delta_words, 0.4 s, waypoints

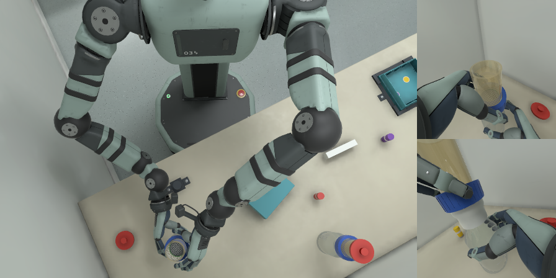R -79 1045 -93, 71 35 -61, -65 1 -76, 63, tips 12 2 104, 18 77 106, 4 78 105, -10 77 102. L -77 948 -93, -65 75 -8, -13 0 99, 76, tips 13 5 104, 18 -83 105, 3 -83 105, -11 -84 102. Base. Camera 1906, 1 98 21, 100 -1 0

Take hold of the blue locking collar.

R right 1 down 2 away 1 cw 37 close 15t501523499i500488500m500494500r500496500 L right 1 ccw 37 close 1t500500500i500500500m500500500r501500500 B500500500
